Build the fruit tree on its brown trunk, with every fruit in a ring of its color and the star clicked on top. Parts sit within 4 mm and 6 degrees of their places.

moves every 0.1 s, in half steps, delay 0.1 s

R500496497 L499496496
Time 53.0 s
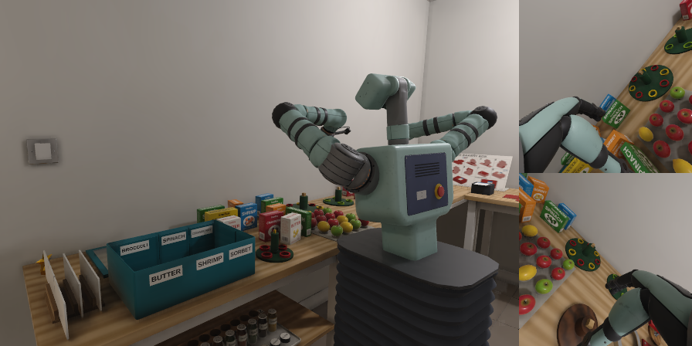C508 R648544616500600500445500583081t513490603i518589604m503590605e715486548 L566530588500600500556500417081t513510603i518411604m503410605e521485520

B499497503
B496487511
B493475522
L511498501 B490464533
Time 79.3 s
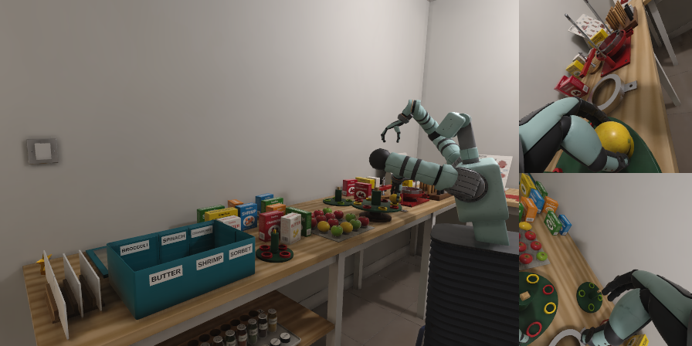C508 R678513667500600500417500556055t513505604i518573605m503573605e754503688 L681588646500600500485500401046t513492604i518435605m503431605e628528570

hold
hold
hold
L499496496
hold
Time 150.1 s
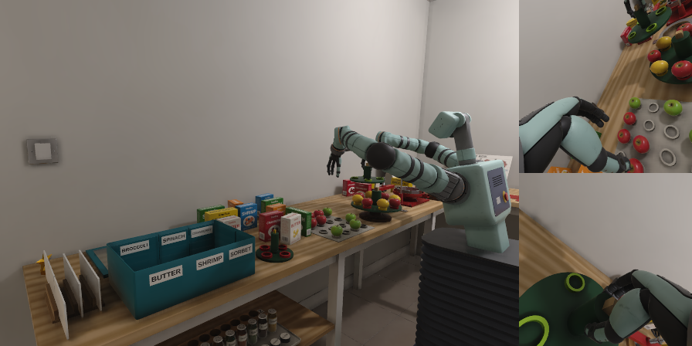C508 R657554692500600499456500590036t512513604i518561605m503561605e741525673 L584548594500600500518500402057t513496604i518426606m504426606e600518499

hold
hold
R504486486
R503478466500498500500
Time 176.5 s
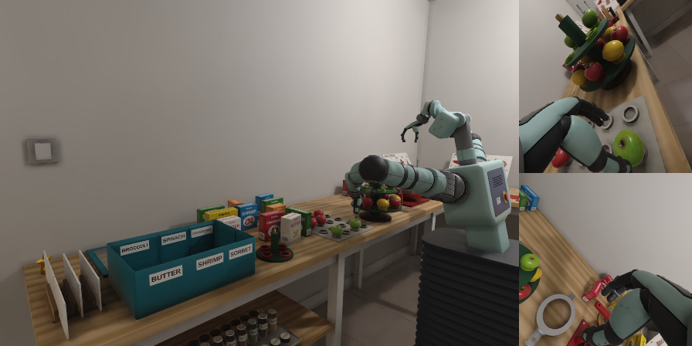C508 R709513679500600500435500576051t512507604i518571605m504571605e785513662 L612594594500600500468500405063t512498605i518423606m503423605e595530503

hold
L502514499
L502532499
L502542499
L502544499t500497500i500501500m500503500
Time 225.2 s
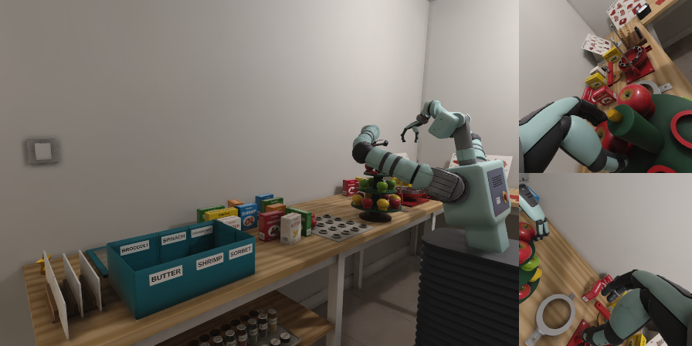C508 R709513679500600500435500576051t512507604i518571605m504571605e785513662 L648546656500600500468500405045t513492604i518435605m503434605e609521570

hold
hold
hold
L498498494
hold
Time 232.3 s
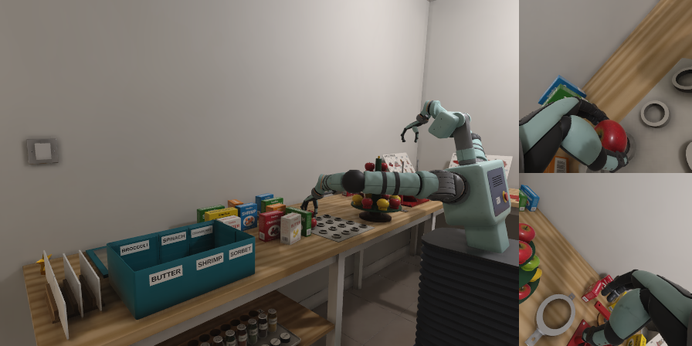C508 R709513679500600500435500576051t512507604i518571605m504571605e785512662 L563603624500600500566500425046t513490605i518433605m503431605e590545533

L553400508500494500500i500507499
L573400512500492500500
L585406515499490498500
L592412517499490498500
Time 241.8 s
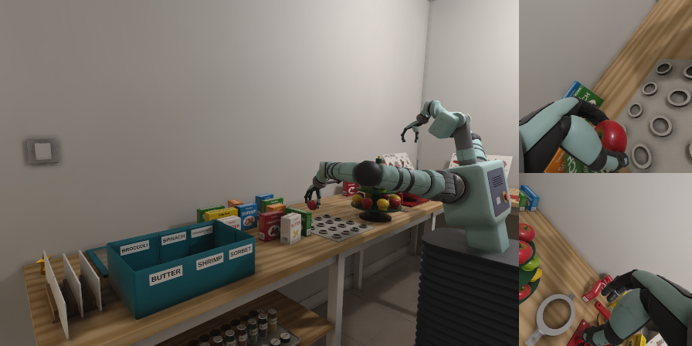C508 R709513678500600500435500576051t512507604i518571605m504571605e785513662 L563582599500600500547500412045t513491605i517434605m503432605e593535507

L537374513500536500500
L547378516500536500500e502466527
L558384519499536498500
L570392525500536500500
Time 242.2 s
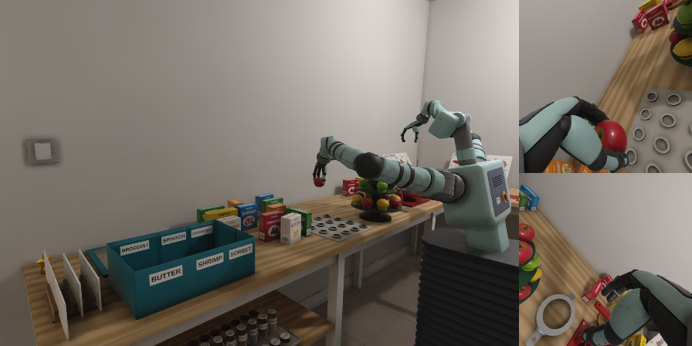C508 R709513679500600500435500576051t512507604i518571605m504571605e785512662 L572555603500600500522500402045t513491605i517434605m503432605e594528509

L580402530500536500500
L588412533500536500500
L598424536500536500500
L605436538500536500500
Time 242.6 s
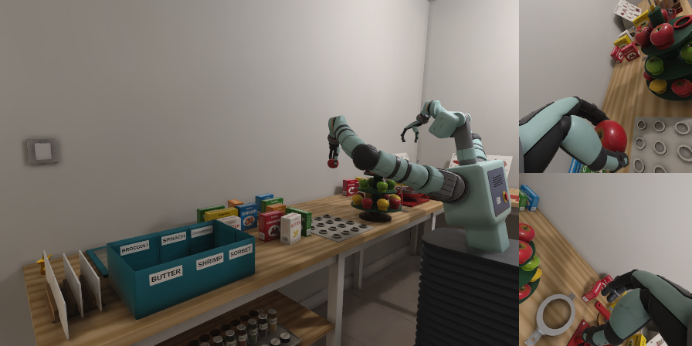C508 R709513679500600500435500576051t512507604i518571605m504571605e785512662 L590535610499600500494500400045t513491605i517434605m503432605e594521519

L611446540499536498500
L616458541500536497500
L617468543502536499500e518474568
L617476543500536500500t499488499e522478573
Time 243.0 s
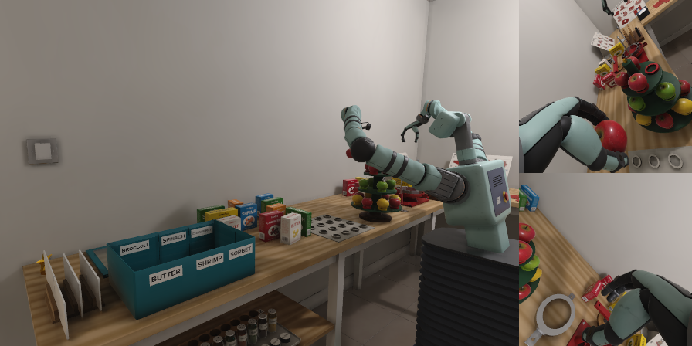C508 R709513679500600500435500576051t512507604i518571605m504571605e785512662 L614525619500600500467500406045t513491605i517434605m503432605e596516532

L620484543502534499500e523488577
L620492543502534499500e527492579
L618502542502536499500
L614516540502534499500
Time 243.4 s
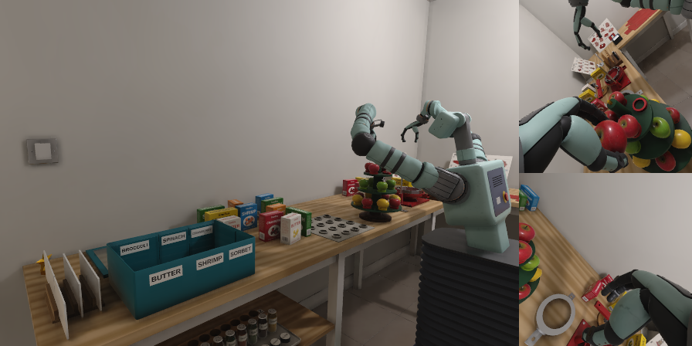C508 R709513679500600500435500576051t512507604i518571605m504571605e785513662 L641522629499600500443499418045t512491605i517434605m503432605e602512549

L605536538502532499500
L581556529502524499500
L557568518502516499500
L530568508
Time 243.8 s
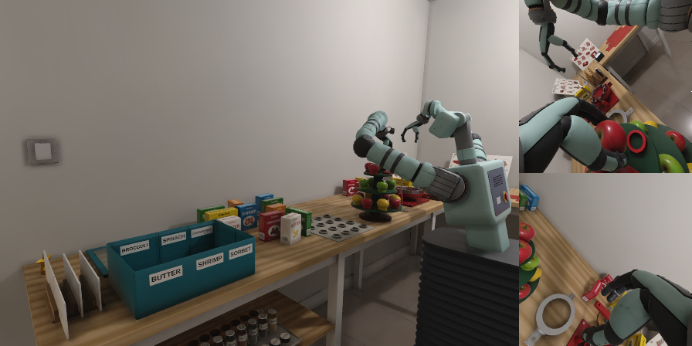C508 R710513679500600500435500576051t512507604i518571605m504571605e785512662 L662532637499600500427499432045t512491605i517434605m503432605e608515564

L514560501500504497500
L504542499
L500526497500500500500
L500512497
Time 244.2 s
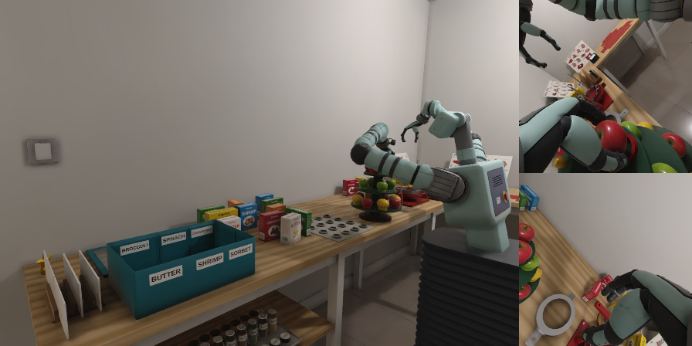C508 R709513679500600500435500576051t512507604i518571605m504571605e785512662 L665544638500600500425500434045t512491605i517434605m503432605e607522568

hold
hold
L499496496t501488499i500507500
hold
hold
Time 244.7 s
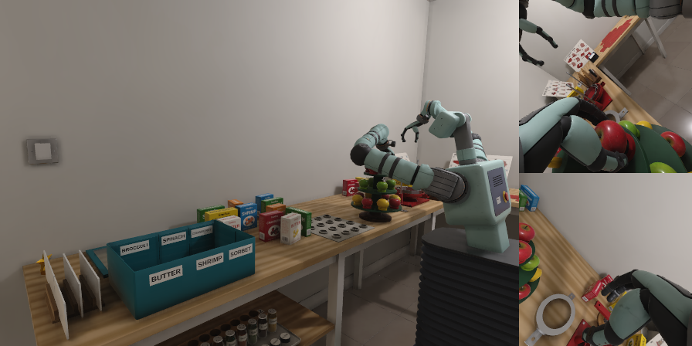C508 R709513679500600500435500576051t512507604i518571605m504571605e785512662 L665545638500600500425500434045t512491605i517434605m503432605e606523568

L499498496
L498498494
hold
hold
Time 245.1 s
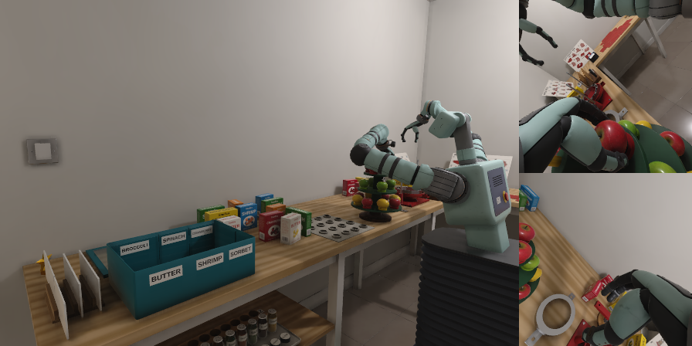C508 R709513679500600500435500576051t512507604i518571605m504571605e785512662 L665546638500600500425500434045t513491605i518434606m503432605e606523567

hold
L500502497t501494500i500504500m500503500
L500506497t500501500i500501500m500501500
Li500499500m500499500
Lt500501500i500498500m500498500
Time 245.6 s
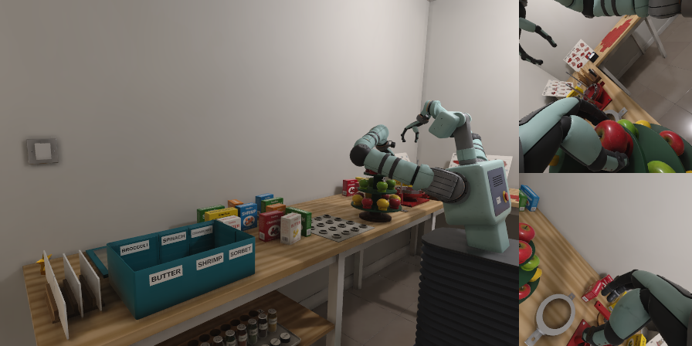C508 R709513679500600500435500576051t512507604i518571605m504571605e785512662 L665547638500600500425500434046t513492605i518434606m503432605e606524567

Lt500501500i500497500m500497500
Lt500502500i500497500m500497500
Lt500504500i500494500m500496500
Lt500503500
Lt500501500
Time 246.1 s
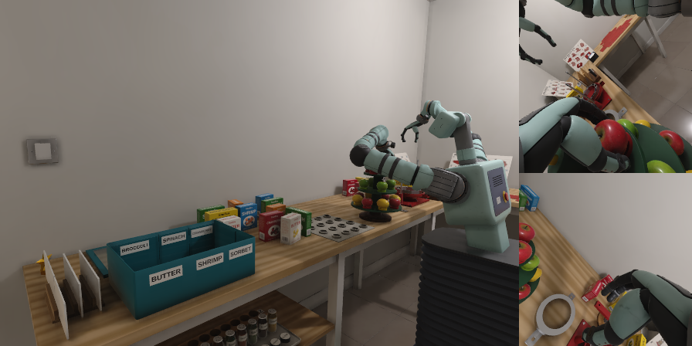C508 R709513679500600500435500576051t512507604i518571605m504571605e785512662 L664547638500600500425500434053t513495605i518430606m503428605e606524567

L499494496
L499478496m500499500
L498458494
L484440487500496500500
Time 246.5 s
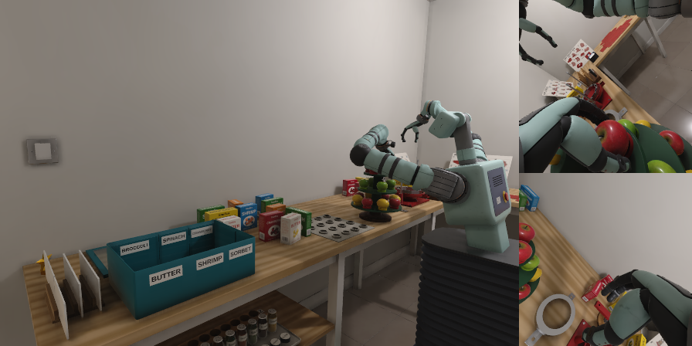C508 R709513679500600500435500576051t512507604i518571605m504571605e785512662 L664545638500600500425500434057t513496605i518426606m503427605e606523567

L465428480500490500500
L439434468500486500500
L415448454500484500500e475478435
L398468447500482500500
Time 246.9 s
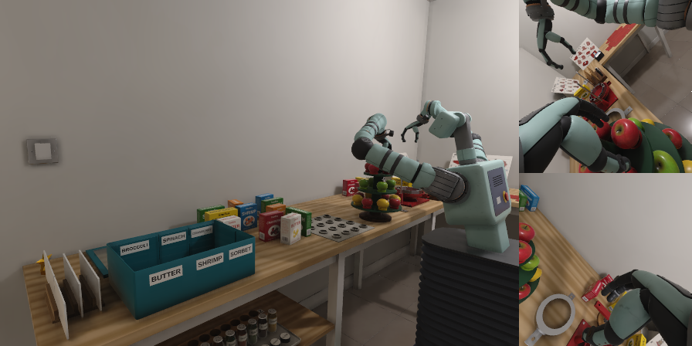C508 R710513679500600500435500576051t512507604i518571605m504571605e785512662 L657532634500600500429500429057t513496605i518426606m503426605e605516561

L391490445500482500500
L401512450500484500500
L417530457498486501500
L442542468498488501500
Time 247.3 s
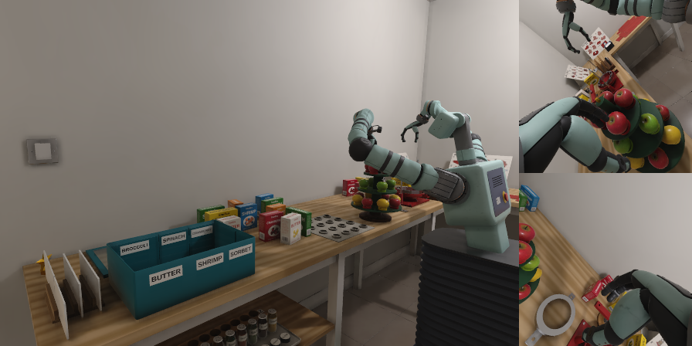C508 R709513679500600500435500576051t512507604i518571605m504571605e785513662 L634529623501600501439501421057t513496605i518426606m503426605e597517544

L465546480498492501500
L484536490
L493524495
L500512497
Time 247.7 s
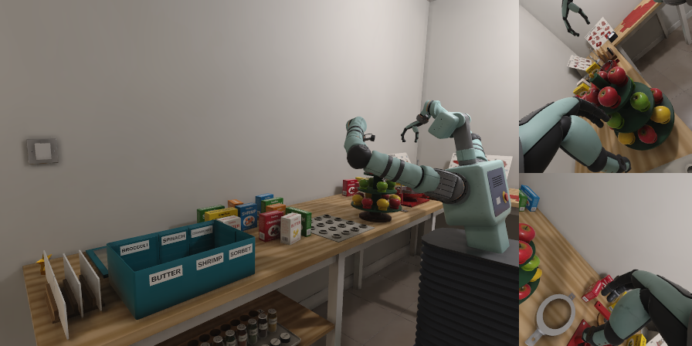C508 R709513679500600500435500576051t512507604i518571605m504571605e785513662 L625539618500600500444500417057t513496605i518426606m503426605e594523535

hold
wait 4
L502496499
hold
L502498499
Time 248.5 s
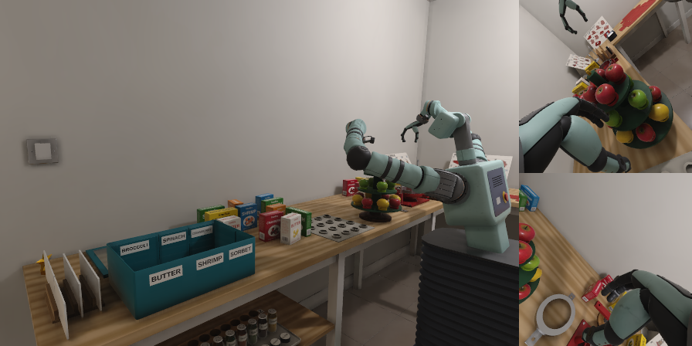C508 R709513679500600500435500576051t512507604i518571605m504571605e785513662 L625540618500600500444500417057t513496605i518426606m503426605e594524535

hold
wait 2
B499502499
B499506499
B498510498
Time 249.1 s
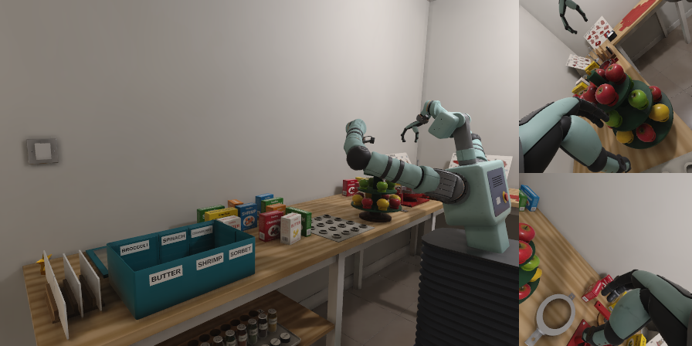C508 R709513679500600500435500576051t512507604i518571605m504571605e785513662 L625541619500600499444500417057t513496605i518426606m503426605e593524535

B496514496
B495518495
B495522494
B494526493
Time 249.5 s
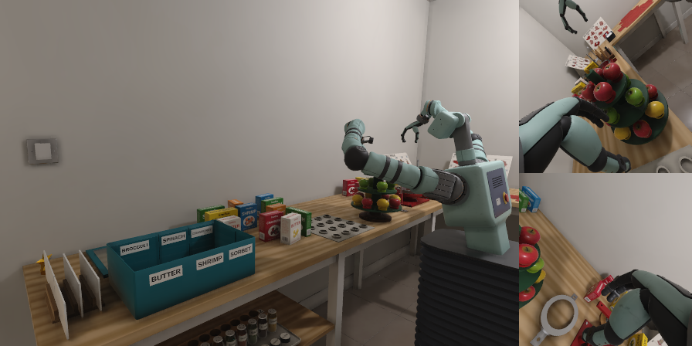C508 R707513674500600500435500576051t512507604i518571605m504571605e782513656 L622541615500600499443500418057t513496605i518426606m503426605e590524531

B493529493
B492533492
B491537490
B490540489
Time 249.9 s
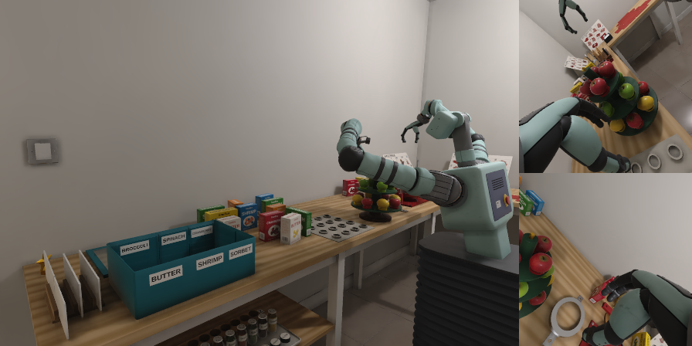C508 R703513664500600500437500578051t512507604i518571605m504571605e777513644 L616541607500600499441499419057t513496605i518426606m503426605e582524524

B489543489
B488547488
B488550487
B487553486
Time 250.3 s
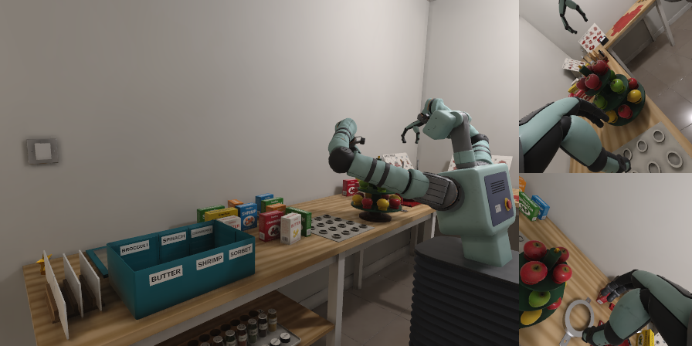C508 R695513648500600500440500580051t512507604i518571605m504571605e769513626 L607540594500600499438499421057t513496605i518426606m503426605e570524513

B487556485
B486558485
B486560485
B485563484
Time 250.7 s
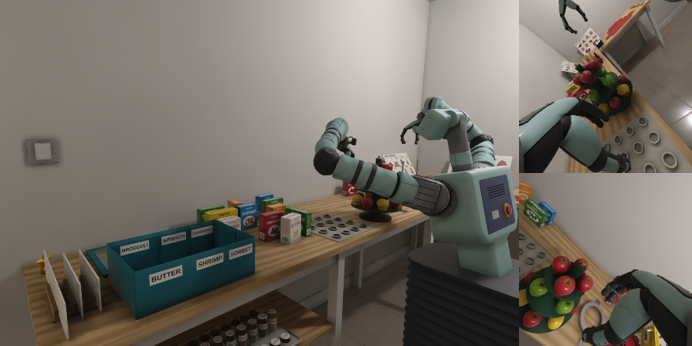C508 R685513629500600500444500583051t512507604i518571605m504571605e758513604 L594541579500600500435500424057t513496605i518426606m503426605e554524500

B484565483
B484566482
B484568482
B484569482
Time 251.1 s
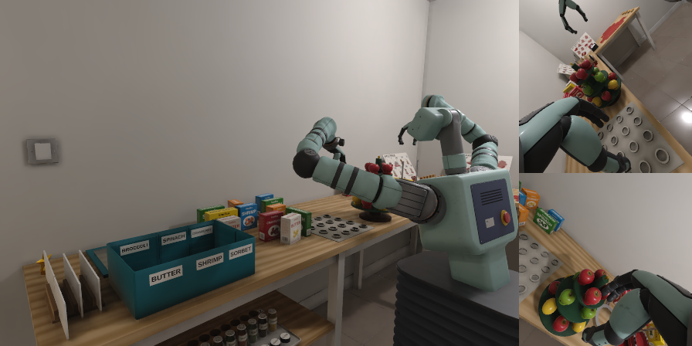C508 R672513608500600500448500585051t512507604i518571605m504571605e744513579 L579540562500600500431500428057t513496605i518426606m503426605e534524486

B483570482
B483571482
B483572481
B483572481
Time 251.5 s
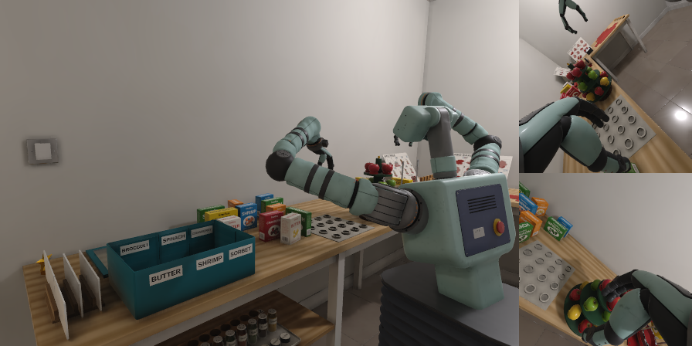C508 R657513585500600500453500588051t512507604i518571605m504571605e726513552 L561541545500600499427500432057t513496605i518426606m503426605e512524471

B483572481
B483573481
B483572481
B483572481
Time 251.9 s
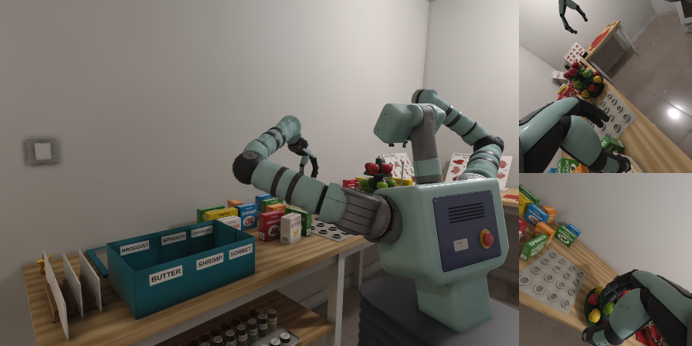C508 R640513563500600500458500591051t512507604i518571605m504571605e707513526 L542541528500600500423500436057t513496605i518426606m503426605e488524457

B483571482
B483570482
B484569482
B484568482
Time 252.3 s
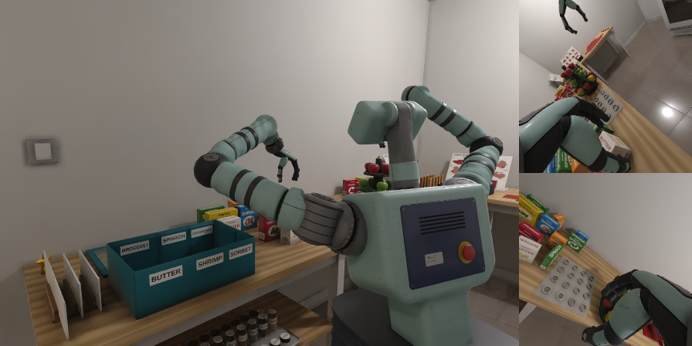C508 R621513541500600500463500593051t512507604i518571605m504571605e687513501 L522541513500600500420500440057t513496605i518426606m503426605e465524445

B484566483
B485564483
B486562484
B486560485
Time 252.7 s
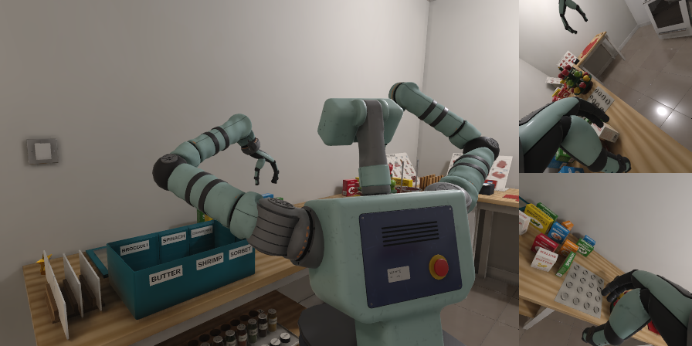C508 R603513523500600500468500595051t512507604i518571605m504571605e666513479 L502541500500600500417500445057t513496605i518426606m503426605e442524435

B486557485
B486554485
B487552486
B488549488
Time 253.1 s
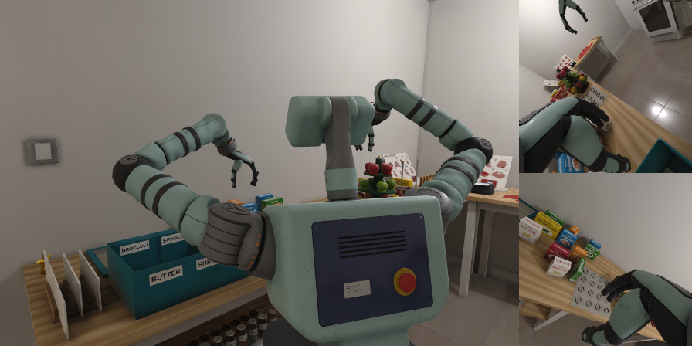C508 R586513507500600500473500596051t512507604i518571605m504571605e648513460 L485541489500600500414500449057t513496605i518426606m503426605e421524427

B489546488
B490543489
B491540490
B491536491
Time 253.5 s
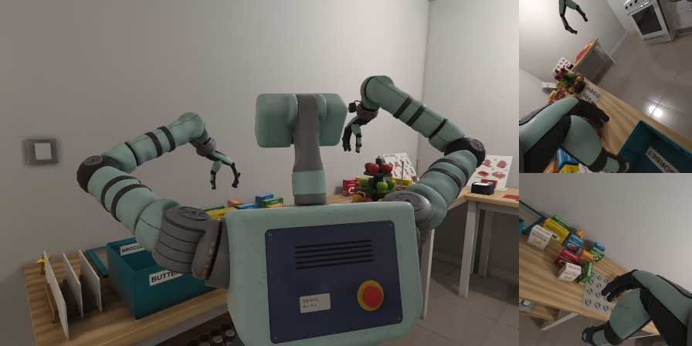C508 R573513496500600500477500597051t512507604i518571605m504571605e632513446 L470541481500600500412500452057t513496605i518426606m503426605e404524421

B492532491
B493528492
B494525493
B495521495
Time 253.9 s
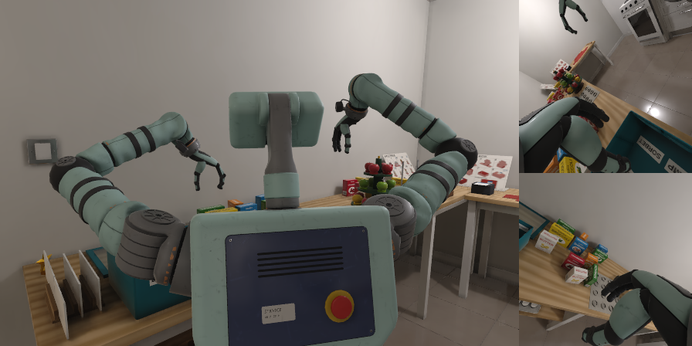C508 R563513487500600500479500598051t512507604i518571605m504571605e621513437 L460540475500600500411500454057t513496605i518426606m503426605e392524418

B496517496
B496513497
B497509497
hold
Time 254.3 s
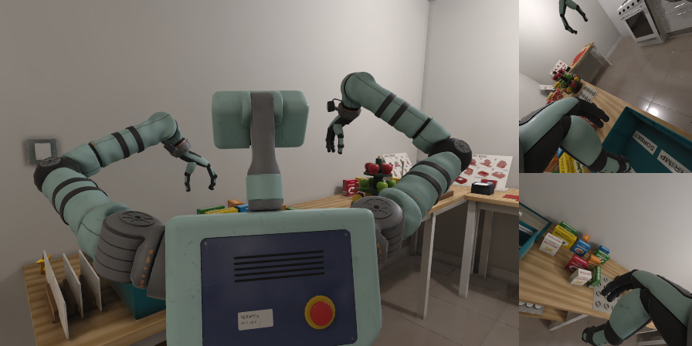C508 R557513483500600500481500598051t512507604i518571605m504571605e615513432 L454541473500600500410500456057t513496605i518426606m503426605e386524416

hold
hold
hold
hold
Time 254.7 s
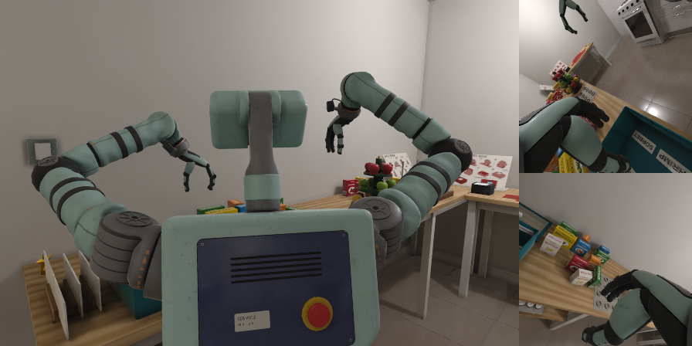C508 R557513483500600500481500598051t512507604i518571605m504571605e614513431 L454541473500600500410500456057t513496605i518426606m503426605e385524416

hold
hold
hold
hold
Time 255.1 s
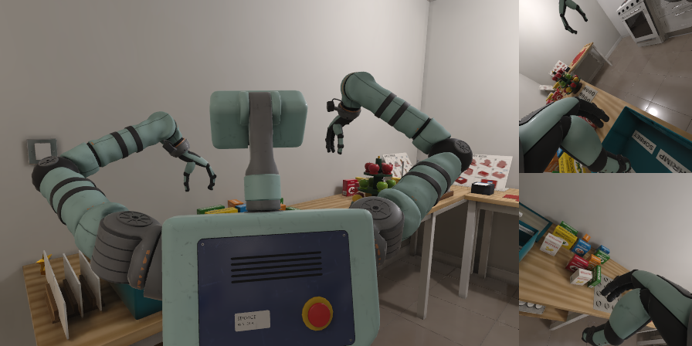C508 R557513483500600500481500598051t512507604i518571605m504571605e614513431 L454540472500600500410500456057t513496605i518426606m503426605e385524416

L483492498t500495500i500503500m500505500
L462490501500496500500
L430496504500486500500i500503500m500505500
L406504506500476500500t500496500i500503500m500504500
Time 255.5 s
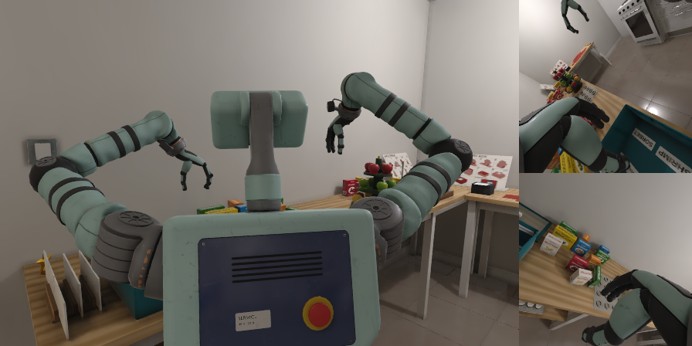C508 R557513483500600500481500598051t512507604i518571605m504571605e614513431 L450540473500600499411500455052t513493605i518428606m503429605e384524414

L401510507500464500500t500496500i500504500
L404512507501454502500
L409514506501450502500i500501500
L413516505500450500500t500494499i500503499m500503499
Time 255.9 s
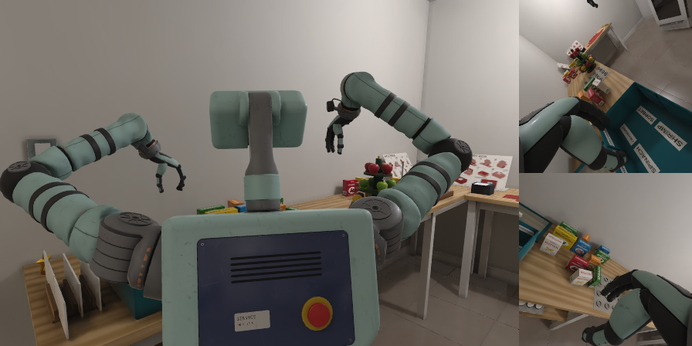C508 R557513483500600500481500598051t512507604i518571605m504571605e614513431 L429542475500600500426500433044t513489605i518432606m503433605e377525403

L414518507500452500500t500499500i500501500m500501500
L414518507500452503500t500501500i500501500
L414518507500452503500m500499500
L414520507501450502500m500499500
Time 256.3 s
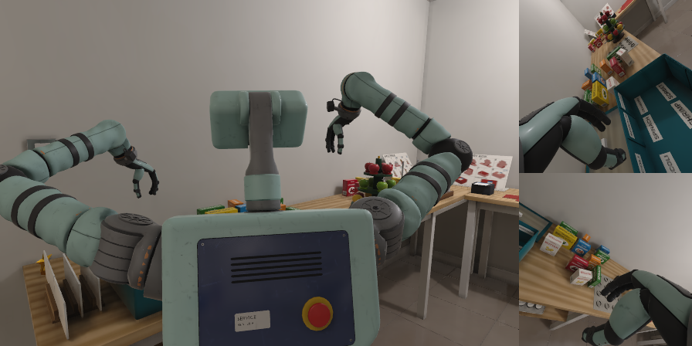C508 R557513483500600500481500598051t512507604i518571605m504571605e614513431 L410547477500600499455500411040t513486604i518433605m503434605e373526392

L416522505501450502500
L416522505501452502500
L417522507501452502500
L417524507500450500500
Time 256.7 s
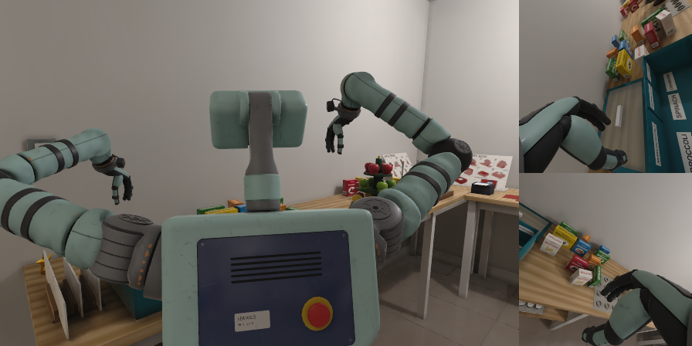C508 R557513483500600500481500598051t512507604i518571605m504571605e614513431 L390552479500600500491500400042t513488604i518433606m503433605e371527386

L417524507500450500500
L417526507500452503500
L417528507500450503500e502502512
L420528507501450502500
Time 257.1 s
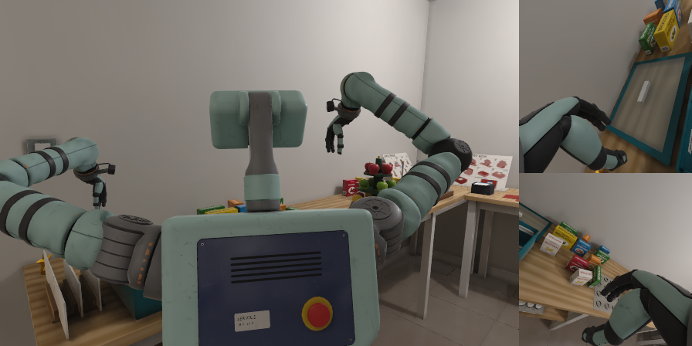C508 R557513483500600500481500598051t512507604i518571605m504571605e614513431 L372558480501600499528499404042t513488604i518433606m503433605e370528385

L420530507501452502500
L421532509501452502500
L421534509500450503500
L423538507500450503500
